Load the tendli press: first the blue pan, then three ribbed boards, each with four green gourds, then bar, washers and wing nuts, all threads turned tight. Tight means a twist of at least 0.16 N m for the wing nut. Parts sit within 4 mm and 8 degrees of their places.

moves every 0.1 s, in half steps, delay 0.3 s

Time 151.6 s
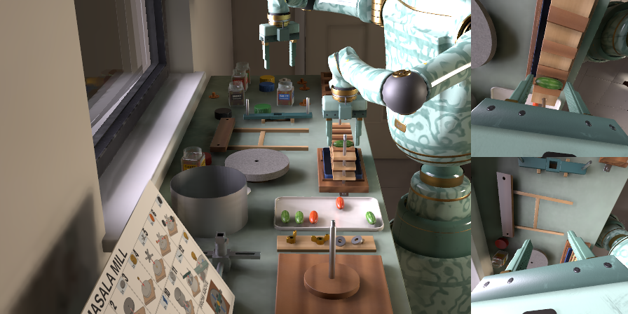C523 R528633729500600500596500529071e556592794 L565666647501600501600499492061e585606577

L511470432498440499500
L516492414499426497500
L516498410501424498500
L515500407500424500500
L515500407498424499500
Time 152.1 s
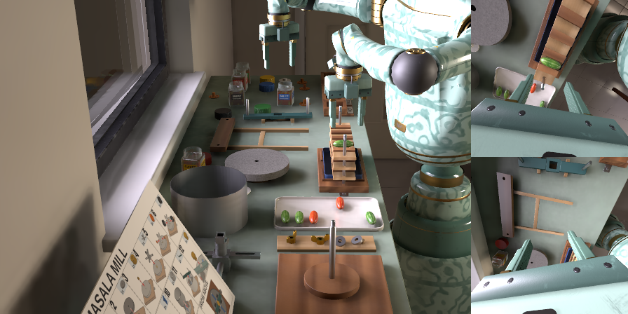C523 R528633729500600500596500529071e556592794 L566650639500600501599500515061e590593570

L515498407498424499500
L514500409498424499500
L514500409498424499500
L515502411499424497500
L512510419498424499500
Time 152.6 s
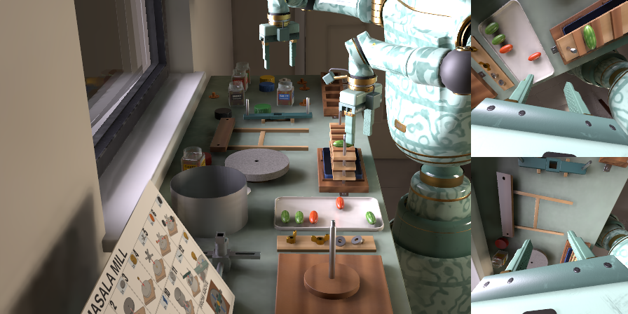C523 R528633729500600500596500529071e556592794 L570649614500600501567499575061e610589554

L511528432498430499500
L509558450500456500500
L505586465500484500500
L501600481
L500598494
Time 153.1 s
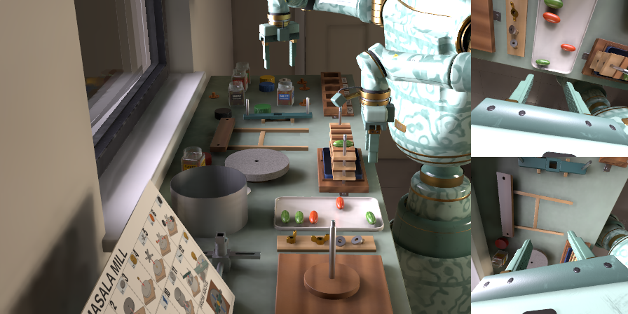C523 R528633729500600500596500529071e556592794 L573651594500600500510500599061e629589547

L501578503
L501552503
L499526502
hold
hold
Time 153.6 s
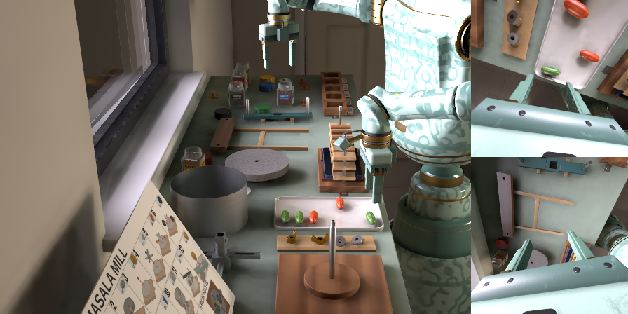C523 R528633729500600500596500529071e556592794 L574676588501600500497500600061e630599547

hold
hold
L499514502
L499530502
L501542503
L501540503
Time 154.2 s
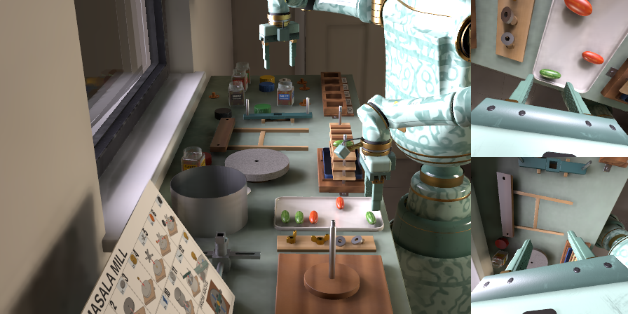C523 R528633729500600500596500529071e556592794 L574679588500600500498500600061e629601547

L501534503
L500524500
L500512500
hold
hold
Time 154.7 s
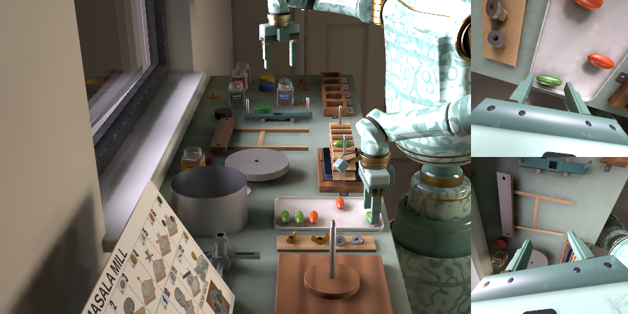C523 R528633729500600500596500529071e556592794 L574688588500600500498500600061e627605548

L500498500500502500497
hold
L500498500500500500497
hold
L502500501500500500497
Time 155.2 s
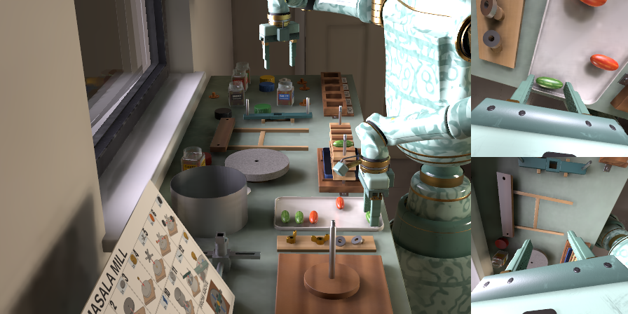C523 R528633729500600500596500529071e556592794 L574690588500600500498500600059e627606548

hold
L502500501500500500497
hold
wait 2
L500500500500500500497
hold
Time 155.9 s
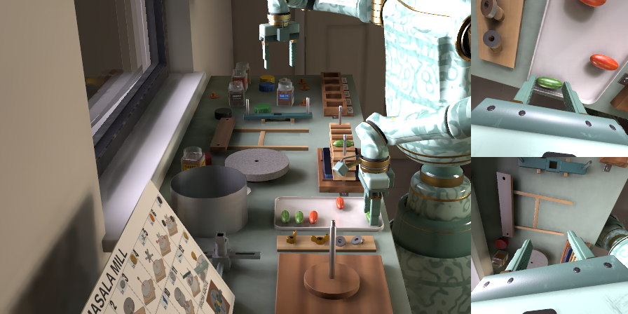C523 R528633729500600500596500529071e556592794 L574690588500600500498500600052e627606548

hold
L500480500
L500456500
L502424501
L502400501
L501386503
L501386509500502500500
L499394530500508500500
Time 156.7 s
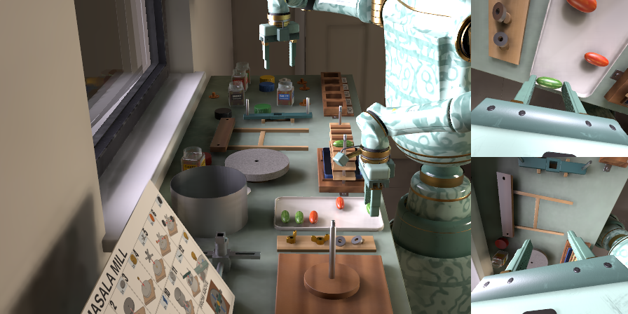C523 R528633729500600500596500529071e556592794 L574681588500600500498500600051e629602547

L496408548500518500500
L494430564500542500500
L492454576501566498500
L491474591501578498500
L488488603500582500500
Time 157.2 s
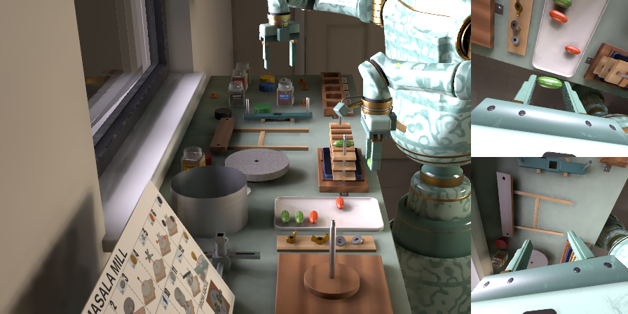C523 R528633729500600500596500529071e556592794 L573654594499600500504500600051e629591547

L489496612500582500500
L488498613500580500500
L488498613502580501500
L488500613502580501500
L487502611502580501500
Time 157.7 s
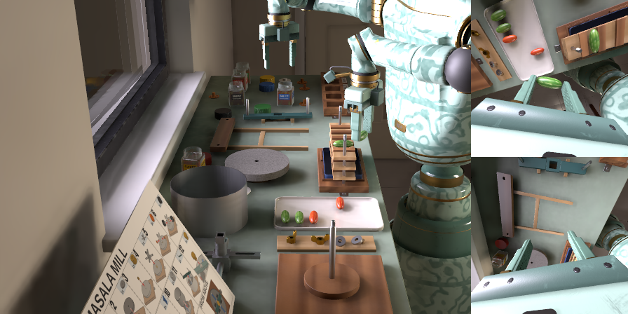C523 R528633729500600500596500529071e556592794 L571647615500600500560500580051e607588556

L489510607502578501500
L489530590502566501500
L493552568502548501500
L496558539502526501500
L498550516
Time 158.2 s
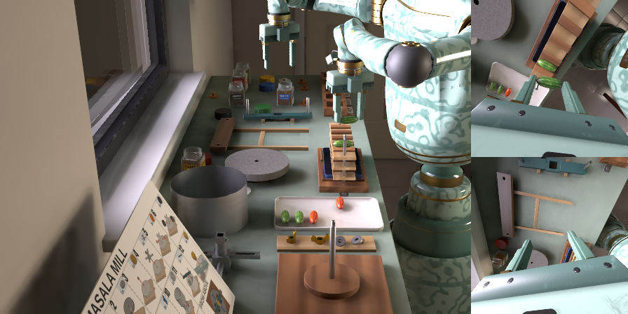C523 R528633729500600500596500529071e556592794 L567648647501600500599499513051e584591577

L499530502
hold
hold
L500500500
L500502500
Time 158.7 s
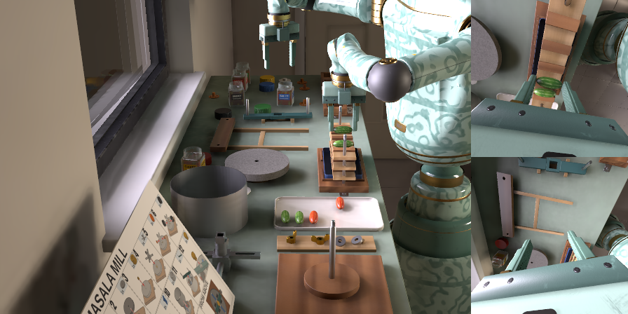C523 R528633729500600500596500529071e556592794 L566660657501600500599499490051e579602585

L502514501
L501524503
L501528503497498501500
L500522500
L500512500500500500500
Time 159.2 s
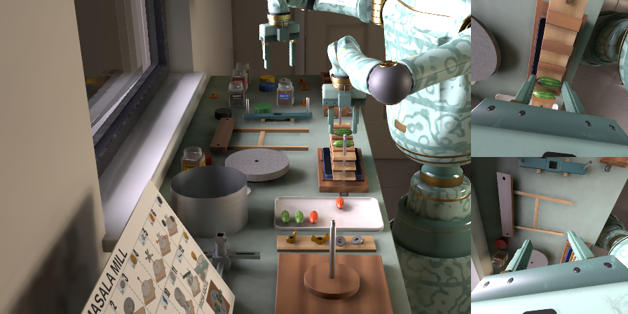C523 R528633729500600500596500529071e556592794 L566662657501600501600499490051e579603585

L500504500
hold
hold
L503502499500500500510
hold
L500500500
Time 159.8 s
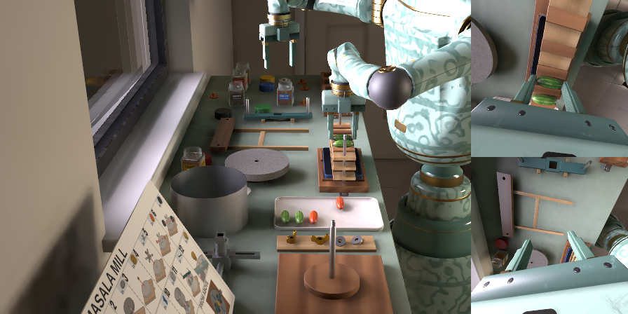C523 R528633729500600500596500529071e556592794 L566665657501600500600499491051e579606586

hold
hold
hold
L501480498e500494500
L501458498
L495434485500496500500
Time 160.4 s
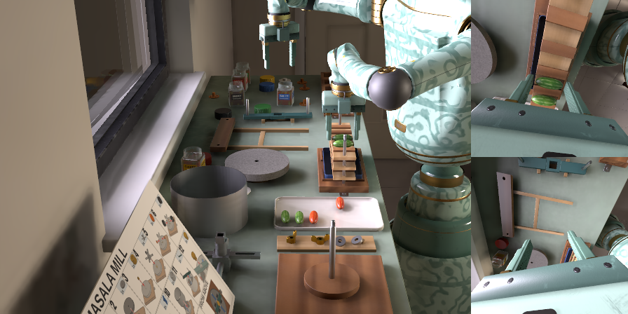C523 R528633729500600500596500529071e556592794 L566666657501600500600499491061e580607586

L484422468500486500500
L470438444500462500500
L459464422500440500500
L452486407500430500500
L448494403500430500500
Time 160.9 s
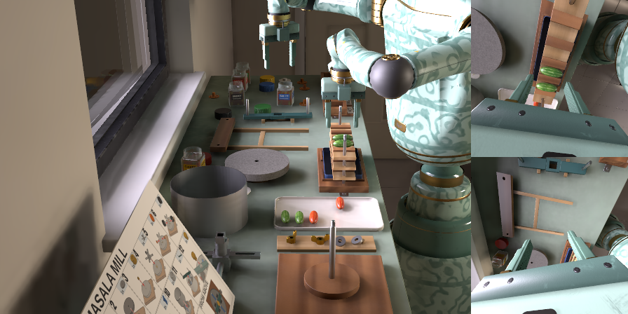C523 R528633729500600500596500529071e556592794 L564654654501600500600499495061e580598583

L448498403498432499500
L448500403498432499500e537498461
L448500403500432500500
L448500401500432500500
L446498400500432500500
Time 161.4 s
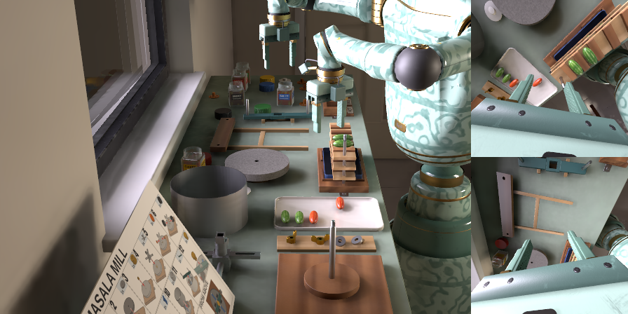C523 R528633729500600500596500529071e556592794 L552649631500600500586500551061e590591569

L448500403500432500500
L450512408499428502500
L454528418499430502500
L465558439497454501500
L480586464
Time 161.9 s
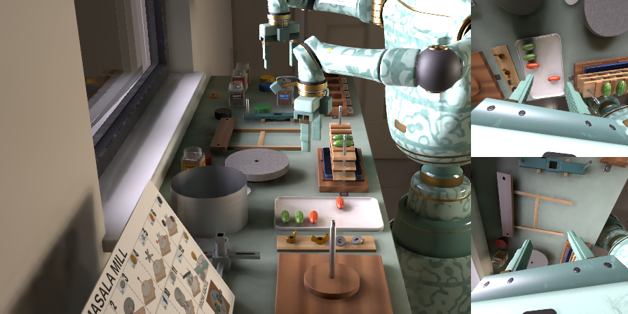C523 R528633729500600500596500529071e556592794 L538649605501600501539499592061e597590563

L491606484500498500500
L497604497
L499584502499502502500
L500558504
L500530504
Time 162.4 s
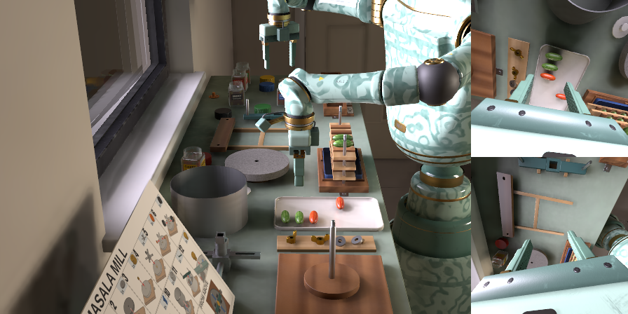C523 R528633729500600500596500529071e556592794 L530666590501600500506499600061e597598563

hold
hold
hold
hold
L506514502
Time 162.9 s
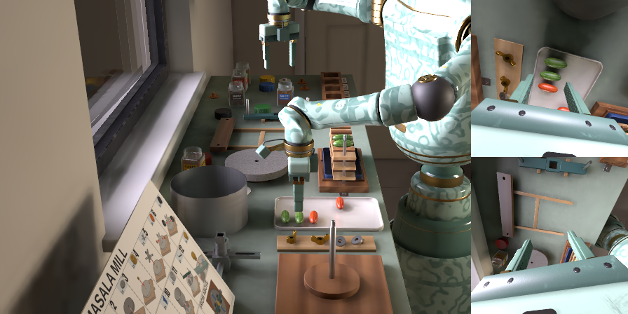C523 R528633729500600500596500529071e556592794 L530679591500600500507500600061e596606565

L507530505500502500500
L507542505
L503540503
L502534501
L500522500
L502512501
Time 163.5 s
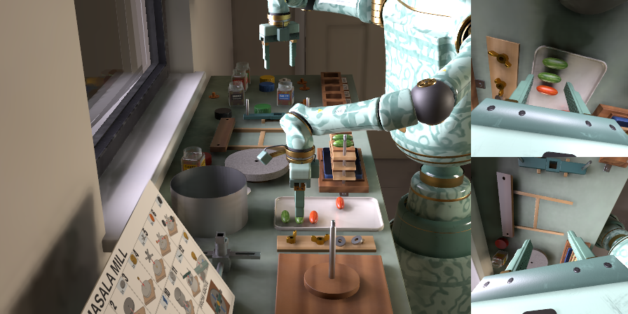C523 R528633729500600500596500529071e556592794 L531683591500600500508500600061e596609566

hold
hold
hold
L500500500500500500497
hold
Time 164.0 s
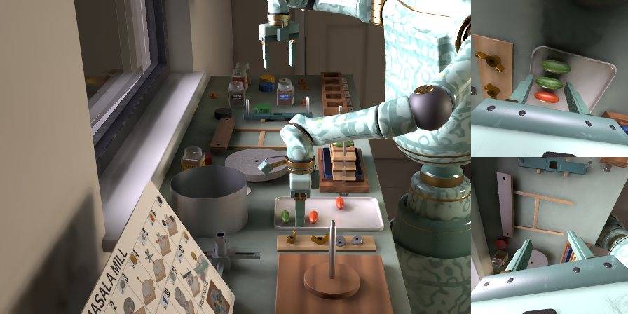C523 R528633729500600500596500529071e556592794 L531690592500600500508500600061e596612567

L502500501500500500497
hold
L502500501500500500497
hold
L500500500500500500497
hold
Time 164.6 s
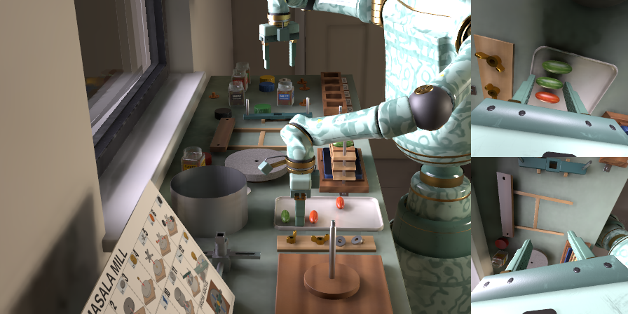C523 R528633729500600500596500529071e556592794 L531690592500600500508500600056e596612567

hold
hold
L500500500500500500497
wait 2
L502480501
L502456501
L500424500
L502402501
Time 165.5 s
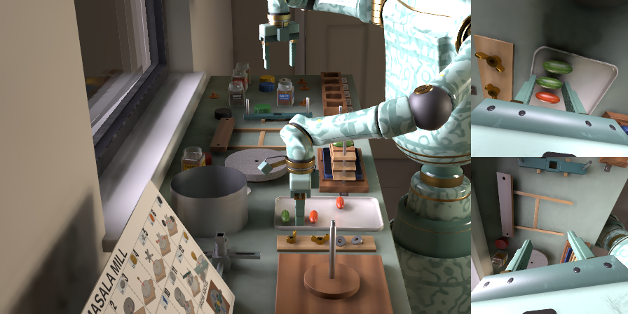C523 R528633729500600500596500529071e556592794 L531690592500600500508500600051e596612567

L503388503
L507386509
L515392527501506498500
L524404548501518498500
L533426569500542500500
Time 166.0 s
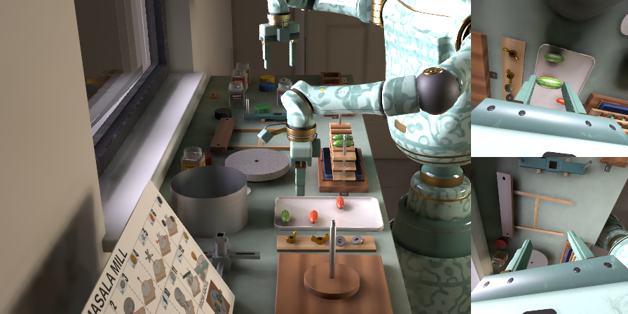C523 R528633729500600500596500529071e556592794 L532667592499600500508500600051e597602563

L542450587500562500500
L548474598501570498500
L550490603501568498500
L551498606500566500500
L551500606500564500500
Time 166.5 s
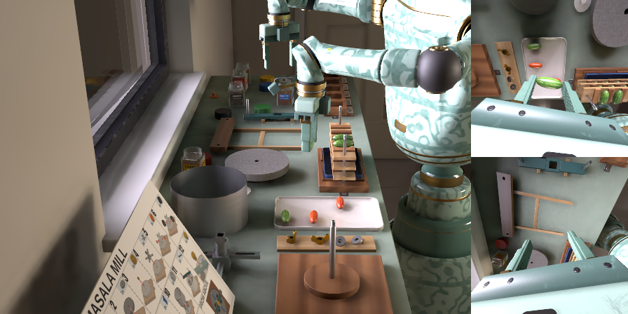C523 R528633729500600500596500529071e556592794 L539648608500600500539500592051e597590563

L550500603501562498500
L550500603501562498500
L550500603500562500500
L551500606500562500500
L550498603501562498500
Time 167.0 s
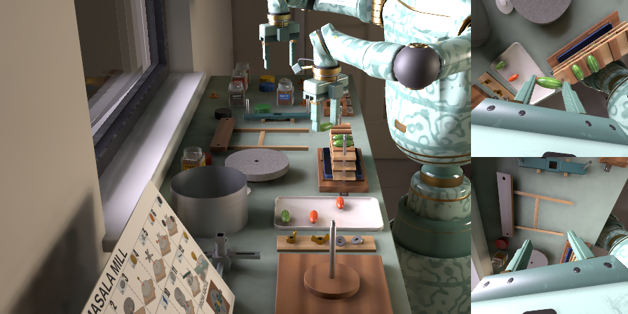C523 R528633729500600500596500529071e556592794 L551648632500600500581500559051e589591571

L547504600501560498500
L539528582502550501500
L528552560502536501500
L516558530503520499500
L507550509
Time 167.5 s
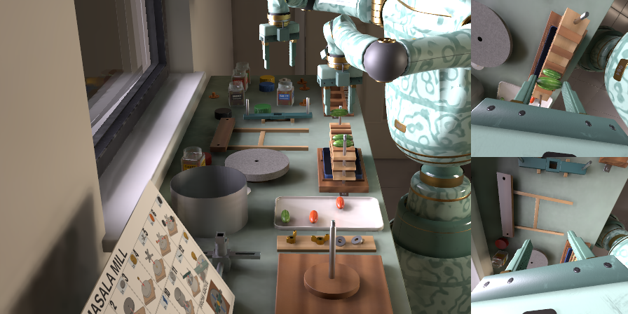C523 R528633729500600500596500529071e556592794 L564648662501600499600499502051e577592588

L502530501500500500500
hold
hold
hold
L500512500500498500500
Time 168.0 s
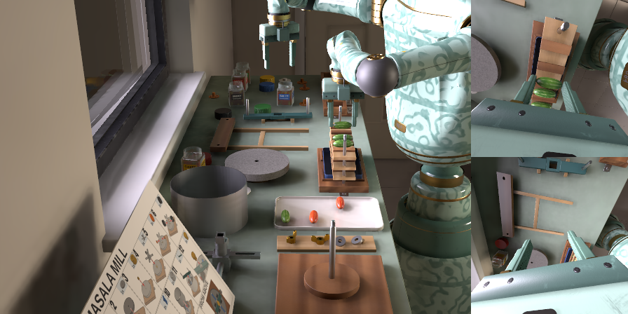C523 R528633729500600500596500529071e556592794 L567660668501600499599499489051e574602595

L500526500500496500500
L500530500e506530500
L500524500e505524498
L500512500e503514499
hold
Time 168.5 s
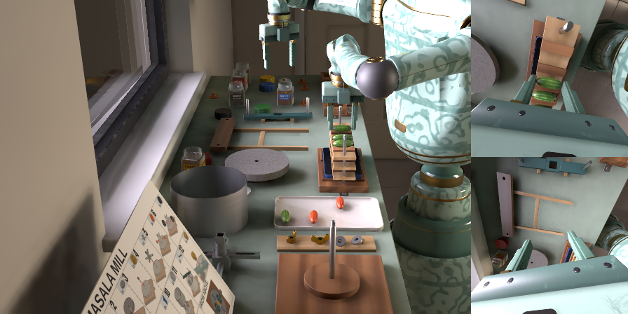C523 R528633729500600500596500529071e556592794 L567664668501600499600499491051e575604596

hold
L501502498499500502510
hold
L502500501
hold
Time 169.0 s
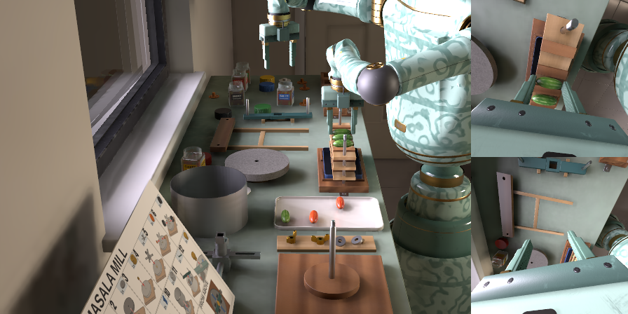C523 R528633729500600500596500529071e556592794 L567666668501600500600499491052e575607596

hold
hold
L500480500
L499460497
L493434484500496500500
L484424468500488500500
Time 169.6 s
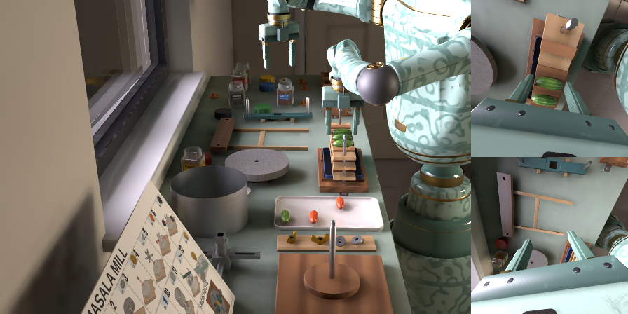C523 R528633729500600500596500529071e556592794 L567666668500600499600500491061e575607596

L470438444501466498500
L455464423501444498500e529468436
L447484411500436500500e537484433
L446494406500438500500e540490436
L446500406500440500500e536492445
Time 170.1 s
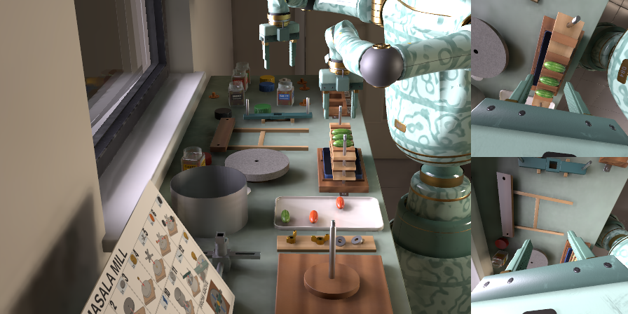C523 R528633729500600500596500529071e556592794 L564652663500600500600500498061e576594590

L446502406500440500500e537494450
L444500406500438500500e533494459
L444498406500440500500
L446500406498440499500
L444498406497440501500
